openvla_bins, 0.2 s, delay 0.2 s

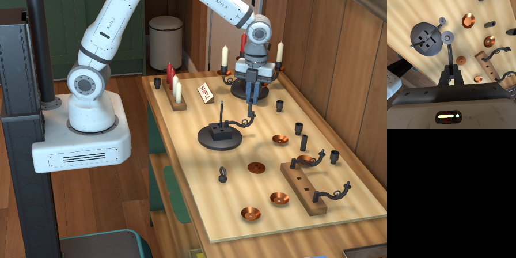R 179 -90 1663, -3 86 50, 94 20 -29, 10. Base. Camera 998, 3 -85 -52

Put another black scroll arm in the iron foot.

102 109 154 132 96 108 0 128 128 128
